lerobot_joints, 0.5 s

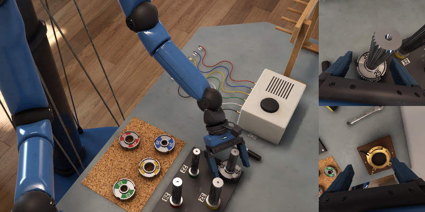R joints 50 5 111 2 -112 150, 331 -505 188, 6 -2 -100, -33 -95 0, 94. L joints -23 23 48 30 -29 140, 623 -73 50, 54 -49 -69, -67 -74 0, 94. Torso joints 805. Base. Camera 641 -656 1093, -24 55 -80, 92 39 -1
{"right_j1.pos": 50.2, "right_j2.pos": 4.7, "right_j3.pos": 110.7, "right_j4.pos": 2.0, "right_j5.pos": -112.1, "right_j6.pos": 149.7, "right_grip.pos": 100, "left_j1.pos": -23.0, "left_j2.pos": 22.5, "left_j3.pos": 47.7, "left_j4.pos": 29.8, "left_j5.pos": -28.5, "left_j6.pos": 139.6, "left_grip.pos": 100, "t1.pos": 805.4, "forward.pos": 0.0, "left.pos": 0.0, "turn_left.pos": 0.0}

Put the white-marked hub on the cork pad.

{"right_j1.pos": 50.2, "right_j2.pos": 4.7, "right_j3.pos": 110.7, "right_j4.pos": 2.0, "right_j5.pos": -112.1, "right_j6.pos": 149.7, "right_grip.pos": 100, "left_j1.pos": -23.0, "left_j2.pos": 22.5, "left_j3.pos": 47.9, "left_j4.pos": 29.6, "left_j5.pos": -28.8, "left_j6.pos": 139.8, "left_grip.pos": 54, "t1.pos": 805.4, "forward.pos": 0.0, "left.pos": -0.1, "turn_left.pos": 0.0}
